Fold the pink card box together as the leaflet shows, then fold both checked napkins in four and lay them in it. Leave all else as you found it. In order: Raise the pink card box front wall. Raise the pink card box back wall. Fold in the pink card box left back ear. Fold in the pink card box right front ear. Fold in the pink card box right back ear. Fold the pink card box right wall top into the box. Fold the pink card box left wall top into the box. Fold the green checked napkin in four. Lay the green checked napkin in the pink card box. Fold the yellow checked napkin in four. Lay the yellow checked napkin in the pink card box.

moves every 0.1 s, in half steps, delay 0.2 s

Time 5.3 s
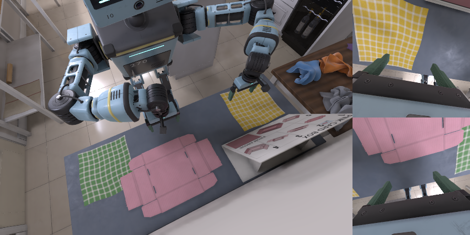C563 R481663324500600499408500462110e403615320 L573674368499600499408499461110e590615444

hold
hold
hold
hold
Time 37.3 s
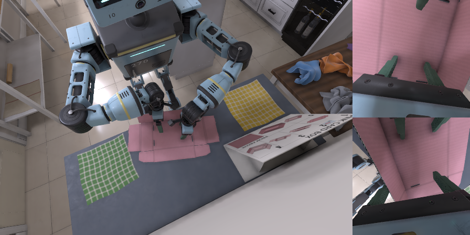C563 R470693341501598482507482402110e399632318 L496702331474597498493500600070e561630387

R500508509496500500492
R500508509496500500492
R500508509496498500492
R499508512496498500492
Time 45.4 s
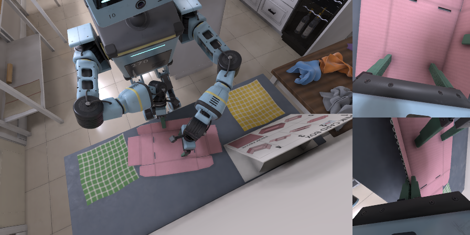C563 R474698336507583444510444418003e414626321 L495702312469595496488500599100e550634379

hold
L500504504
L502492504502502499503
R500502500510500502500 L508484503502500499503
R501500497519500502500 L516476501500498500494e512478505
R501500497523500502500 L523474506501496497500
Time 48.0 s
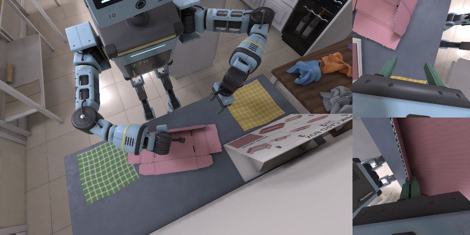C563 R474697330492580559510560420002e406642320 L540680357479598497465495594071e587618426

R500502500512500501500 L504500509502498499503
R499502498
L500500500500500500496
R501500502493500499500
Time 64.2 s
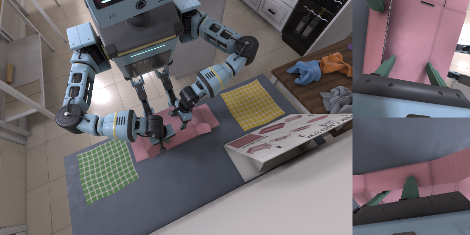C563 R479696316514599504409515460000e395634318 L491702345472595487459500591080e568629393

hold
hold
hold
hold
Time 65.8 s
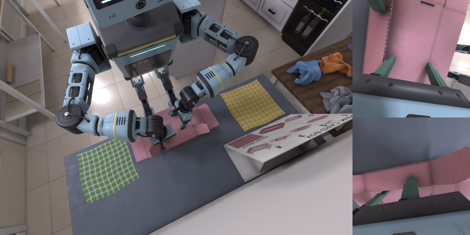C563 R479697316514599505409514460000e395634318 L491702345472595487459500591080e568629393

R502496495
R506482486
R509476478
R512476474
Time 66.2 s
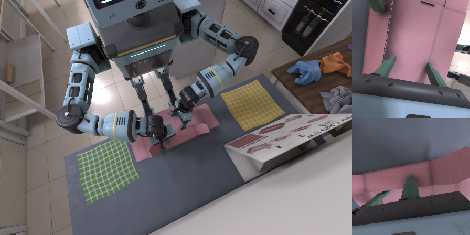C563 R479696316513599505409514460000e395634318 L491702345472595487459500591080e568629393

R513480469
R514486466
R517492462e523490502
R517494458
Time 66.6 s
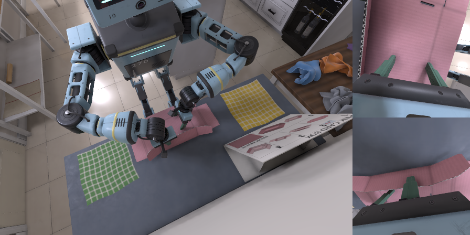C563 R481691311513599505409514460000e398632318 L491702345472595487459500591080e568629393

R512474461
R499458471
R488462495494500501500
R479480517487500502500 L500514500
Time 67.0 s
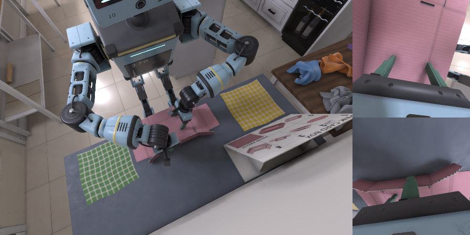C563 R484688303513599506409514460000e402630319 L491702345472595487459500591080e568629393

R475490530485502501500 L500508500
R473492536486502498500 L500498500
R473494540487500500500e466484499 L500490500
R471496546485500501500e471480501 L503482496500500500496e500484500
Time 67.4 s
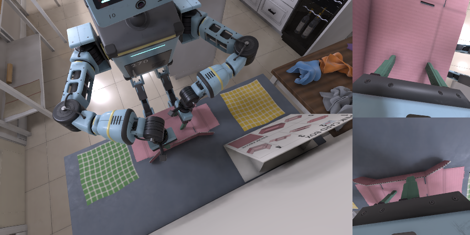C563 R480682305512599498409511460000e397626318 L491702345472595487459500591080e568629393

R471498550485502501500 L509486482e500486500
R471500554487502500500 L514494466500500500497e496498496
R469504558487500500500 L517500458e495504494
R469504563487500500500 L519498457500500500497e491504491
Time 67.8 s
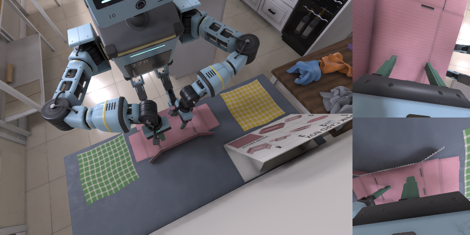C563 R474680315513598486409506459000e390622318 L492700343472595487459500591076e568626393

R469504567487500500500 L520498459e491504491
R469506564487500502500 L519500462e492504493
R480506541492500502500 L511500477
L503500492
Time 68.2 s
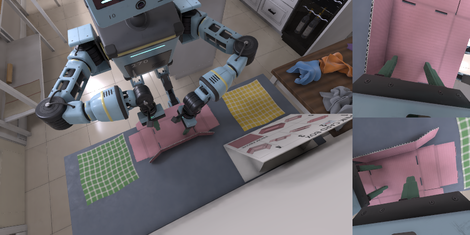C563 R467681329513596475409502459000e387621318 L496699334472595488459500591070e566627391

hold
hold
hold
L503500496 B498500500
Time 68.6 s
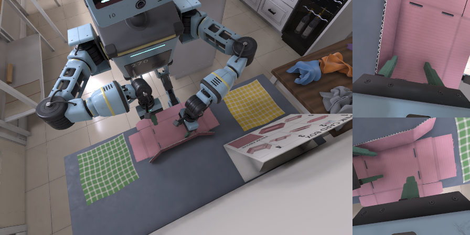C563 R465682334513595472409500459000e388621318 L497699331472595488459500591070e566628391

L504500491 B496500500
L504500489 B494500500
L505500484 B491500500
L508500480 B489500500
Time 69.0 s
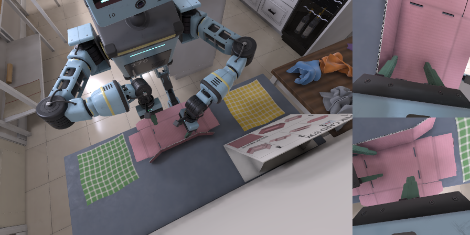C563 R465682335513595472409500459000e388621319 L498699331472595488459500591070e565628391

L512500479 B487500500
L511500477 B486500500
L510500475 B486500500
L511500472 B486500500
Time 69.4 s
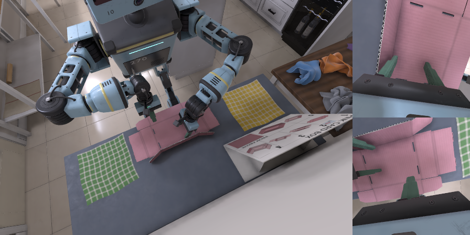C563 R463682340513595472409500459000e386621323 L498699331472595488459500591070e562629394

L513502471 B485500500
L512500474 B486500501
L510500479 B487500501
L508500480 B489500500
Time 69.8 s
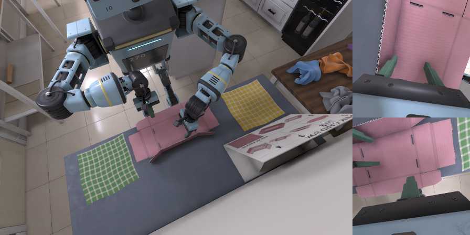C563 R460682345513595472409500459000e383621329 L497699331472595488459500591070e557630398

L507502483e492496493 B491500500
L505500488 B494500500
L504500494 B496500500
hold
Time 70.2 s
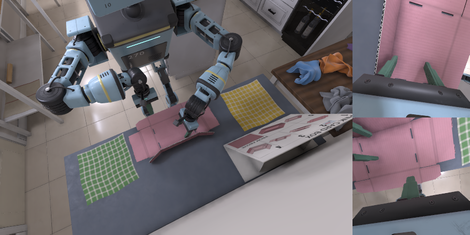C563 R458682350513595472409500459000e382621334 L497699331472595487459500591070e554631402

hold
R499502503
R500508522495500498500 L500506500
R501516542489500496500 L500510500
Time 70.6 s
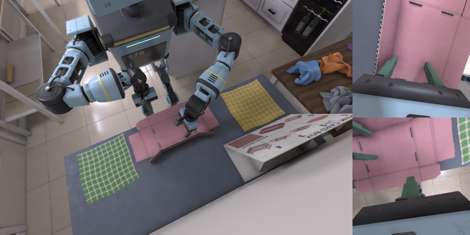C563 R458682350513595472409500459000e381621335 L497699331472595487459500591070e553630402

R501522547488500495500 L503512501
R499526543487500493500 L503512501
R498528537487500493500 L502514499
R498532532488500495500 L500514500
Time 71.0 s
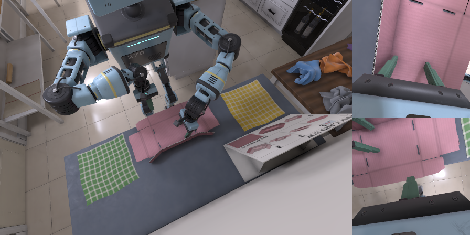C563 R458686359516592465409500459000e386623334 L498701331472595487459500591070e553631402

R500534527487500495500e538522501 L501514502
R499538521487500495500e538526504 L501518502
R498542514488500495500e532532506
R499544507488500495500 L501520502
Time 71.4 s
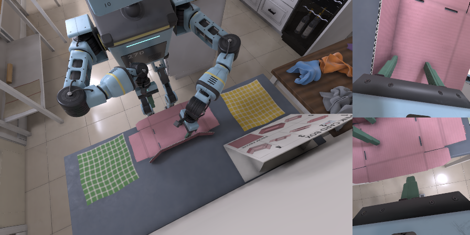C563 R458692365519588457409500459000e394628335 L498702331472595487459500591070e553632402

R503538496
R506532486
R506528481
R507528483
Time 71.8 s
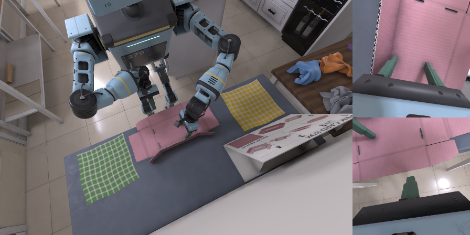C563 R458702366522584450409500459000e399635336 L498702331472595487459500591070e553633402

R507528483
R507526483e498506501
R504516489
R503504496
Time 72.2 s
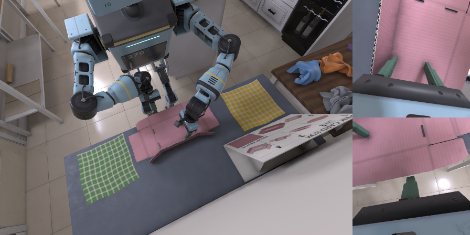C563 R460708363522584450409500459000e398638336 L498702331472595487459500591070e553633402

hold
hold
R503498492
R506492486
R505484488
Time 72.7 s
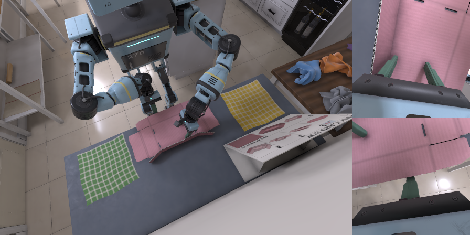C563 R460709362522584450409500459000e398638336 L498702331472595487459500591070e553633402

R504476494
R504470491
R505468488
R508466485e496470497
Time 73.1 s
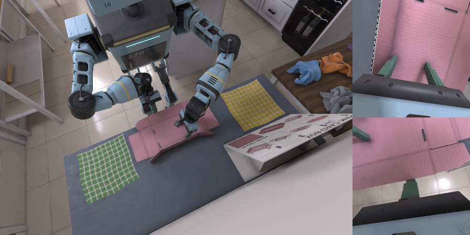C563 R461706360522584451409500459000e397636335 L498702331472595487459500591070e553633402

R509466482
R512466479
R511470477
R513474476
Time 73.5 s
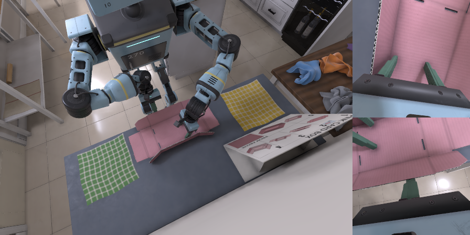C563 R461700359522584451409500459000e395631335 L498702331472595487459500591070e553633402

R513476476
R512482474
R513486473
R513492471e493488499
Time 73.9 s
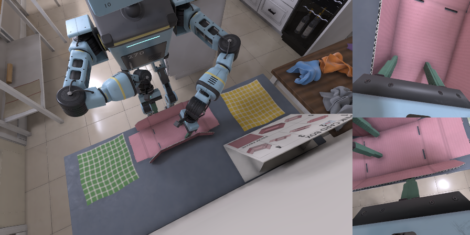C563 R463694354522584451409500459000e393627334 L498702331472595487459500591070e553633402

R513498471e496490500
R512502470e498494501
R513506471
R511508472
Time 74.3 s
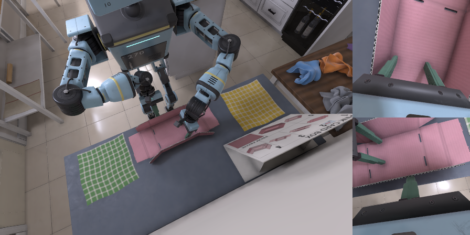C563 R466692349522584451409500459000e392625334 L498702331471595487458500591070e553633402

R509510473
R510514475
R509516478
R506518481
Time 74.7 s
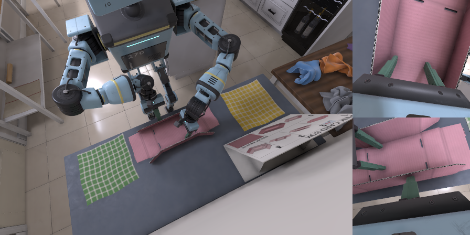C563 R468692345522584451409500459000e391625334 L498702331471595487458500591070e553633402

R505518484
R504518485
R503518487
R503520487
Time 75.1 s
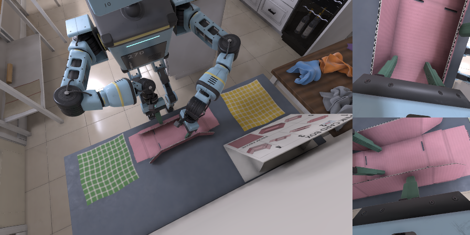C563 R470695341523584450409500459000e391627334 L498702331471595487458500591070e553633402

R501520488
R502518490
hold
hold
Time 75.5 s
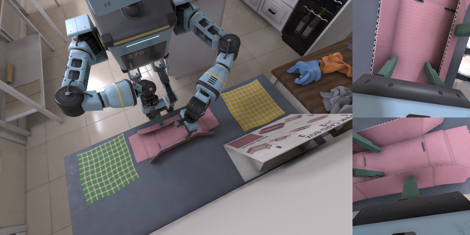C563 R470696340523583450409500459000e391628334 L498702331471595487459500591070e553633402

hold
hold
hold
hold
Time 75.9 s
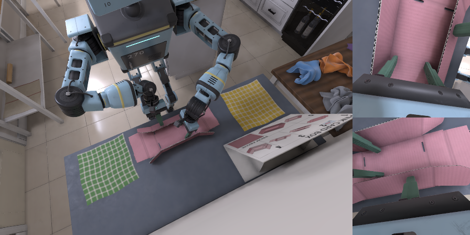C563 R470697339523583450409500459000e392628334 L498702331471595487459500591070e553633402

hold
hold
hold
hold
